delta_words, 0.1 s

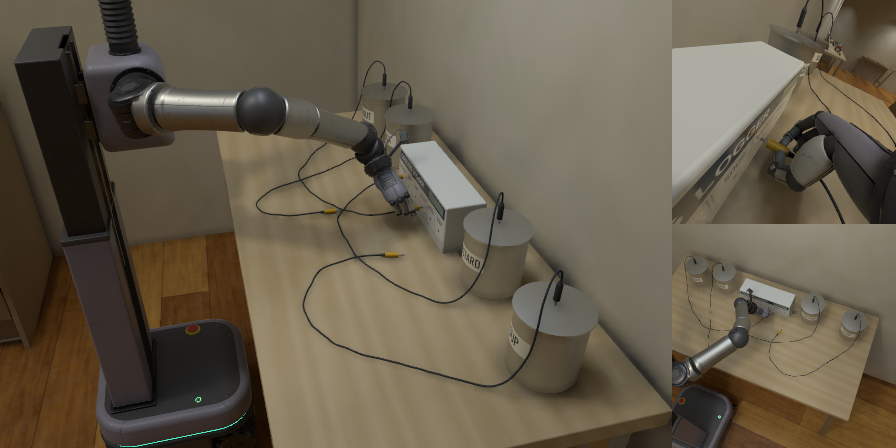R 159 761 1178, 46 89 9, 20 0 -98, 1, tips 14 28 90, 16 47 91, 5 38 54, -9 36 48. Base. Camera 795, -1 56 83, 100 2 0

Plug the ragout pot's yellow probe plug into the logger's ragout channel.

R right 7 away 2 cw 2 close 1t504524483i505478480m500500499r500500500 B500500500
